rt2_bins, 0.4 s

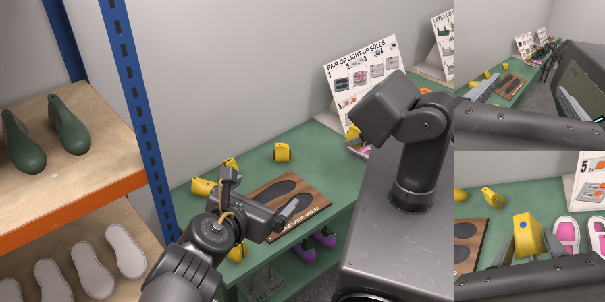R 219 -643 125, 68 -24 -70, -33 -94 0, 55. L 297 42 475, -10 -94 -33, -99 14 -9, 110. Base. Camera 97 551 1019, 36 -69 -62, -91 -41 -8

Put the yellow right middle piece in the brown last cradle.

0 144 159 128 128 128 162 158 128 128 128 128 128 128 0 128 128 128
